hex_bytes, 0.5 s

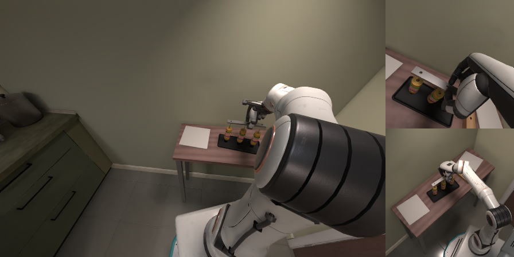R 320 496 563, -7 100 2, 24 0 97, 7, tips 24 47 154, 26 85 156, 9 64 89, -14 61 80, -31 59 72. Base. Camera 683, 0 69 73, 100 0 0

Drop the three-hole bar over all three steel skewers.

7F38068F78AD88386FFFF800800800800800800800800800800800800800800800800800800
